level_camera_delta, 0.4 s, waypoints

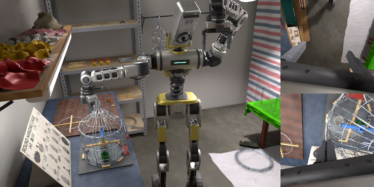R -299 583 1150, -1 100 1, 57 1 -82, 3. L 363 260 1179, 0 100 0, 100 0 0, 110. Base. Camera 791, -2 38 92, 100 6 0

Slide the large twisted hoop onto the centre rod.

R500499500500500500510 L499500499 B500500500
